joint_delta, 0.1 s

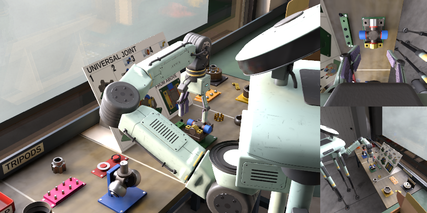R joints 13 113 77 104 -116 -96 -5, 380 -429 133, 0 0 -100, -90 44 0, 72. Torso joints 619. Base. Camera 236 847 876, 17 -86 -49, -98 -20 0

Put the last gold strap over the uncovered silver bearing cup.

R502500501499500500499500 B498496500
